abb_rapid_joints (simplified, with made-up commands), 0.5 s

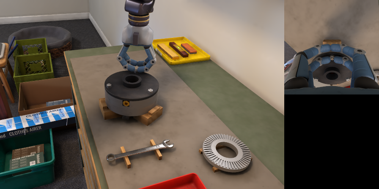R joints -27 33 83 0 64 56, 864 285 103, 0 0 -100, 88 -48 0, 0, tips 18 -8 130, 18 5 130, -18 13 131, -18 -11 131. Torso joints 293. Base. Camera 617 -377 483, 31 77 -56, 94 -35 4
MoveAbsJ [-27.3,33.2,83.3,0.3,63.6,55.9], v10, fine, tool0;
g_MoveTo 0.0;
Set_thumb [18.4,-8.2,130.1];
Set_index [18.4,4.6,130.4];
Set_middle [-18.4,12.8,130.9];
Set_ring [-18.4,-10.8,130.8];
Set_torso [293.1];
Set_base [0.0,0.0,0.0];

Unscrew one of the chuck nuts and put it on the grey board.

MoveAbsJ [-28.0,31.4,86.4,0.3,62.6,-1.1], v40, fine, tool0;
Set_thumb [18.4,-6.3,129.2];
Set_index [18.4,3.8,128.9];
Set_middle [-18.4,8.6,129.2];
Set_ring [-18.4,-7.8,128.8];
